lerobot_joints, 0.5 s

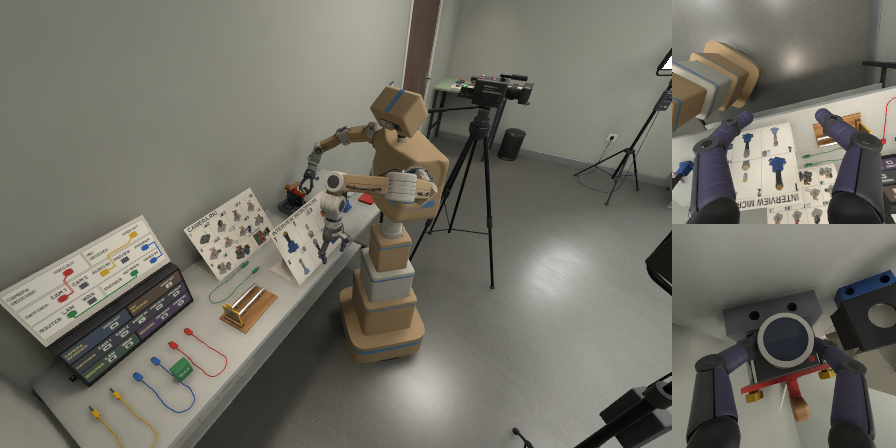R joints 44 63 -72 50 -38 46 -39, 421 -462 934, 44 62 -65, -61 74 30, 46, tips 0 -30 145, 0 32 146. L joints 135 43 -133 93 -80 31 -16, 398 394 1198, 0 0 -100, 83 55 0, 73, tips 0 45 146, 0 -45 147. Torso joints 650. Base. Camera 558 1231 2033, -15 -76 -63, -98 20 0
{"right_j1.pos": 44.0, "right_j2.pos": 62.9, "right_j3.pos": -71.9, "right_j4.pos": 50.4, "right_j5.pos": -37.9, "right_j6.pos": 45.8, "right_j7.pos": -38.9, "right_grip.pos": 36, "right_thumb_x.pos": 0.0, "right_thumb_y.pos": -30.5, "right_thumb_z.pos": 145.0, "right_index_x.pos": 0.0, "right_index_y.pos": 31.9, "right_index_z.pos": 145.9, "left_j1.pos": 135.1, "left_j2.pos": 42.7, "left_j3.pos": -132.8, "left_j4.pos": 92.9, "left_j5.pos": -79.6, "left_j6.pos": 30.6, "left_j7.pos": -15.5, "left_grip.pos": 58, "left_thumb_x.pos": 0.0, "left_thumb_y.pos": 45.2, "left_thumb_z.pos": 146.0, "left_index_x.pos": 0.0, "left_index_y.pos": -44.8, "left_index_z.pos": 147.0, "t1.pos": 649.9, "forward.pos": 0.0, "left.pos": 0.0, "turn_left.pos": 0.0}

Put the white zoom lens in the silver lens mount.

{"right_j1.pos": 50.2, "right_j2.pos": 57.8, "right_j3.pos": -80.7, "right_j4.pos": 39.0, "right_j5.pos": -41.0, "right_j6.pos": 55.2, "right_j7.pos": -39.1, "right_grip.pos": 42, "right_thumb_x.pos": 0.0, "right_thumb_y.pos": -35.4, "right_thumb_z.pos": 145.1, "right_index_x.pos": 0.0, "right_index_y.pos": 36.2, "right_index_z.pos": 146.2, "left_j1.pos": 135.1, "left_j2.pos": 42.8, "left_j3.pos": -132.8, "left_j4.pos": 93.0, "left_j5.pos": -79.7, "left_j6.pos": 30.6, "left_j7.pos": -15.5, "left_grip.pos": 59, "left_thumb_x.pos": 0.0, "left_thumb_y.pos": 45.0, "left_thumb_z.pos": 145.8, "left_index_x.pos": 0.0, "left_index_y.pos": -44.7, "left_index_z.pos": 146.7, "t1.pos": 649.9, "forward.pos": 0.0, "left.pos": 0.0, "turn_left.pos": 0.0}
